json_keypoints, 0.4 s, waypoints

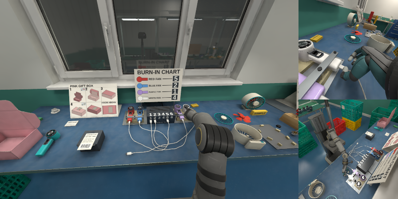R 607 -226 65, 55 0 -83, 0 -100 1, 12, tips 14 22 91, 14 57 91, 6 36 62. Base. Camera 29 154 618, 85 -4 -53, -4 -100 0
{"arm": {"points": [540.3, -225.8, 164.8, 606.8, -210.3, 64.9, 606.9, -242.4, 65.0], "thumb": [14.3, 22.1, 90.5], "index": [14.2, 57.5, 91.4], "middle": [5.7, 36.1, 61.8]}, "base": [0.0, 0.0, 0.000]}

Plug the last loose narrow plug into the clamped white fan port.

{"arm": {"points": [545.0, -227.8, 139.2, 613.2, -210.6, 40.7, 613.7, -243.0, 40.7], "thumb": [14.1, 22.0, 90.5], "index": [14.1, 57.4, 91.4], "middle": [5.7, 36.2, 61.9]}}
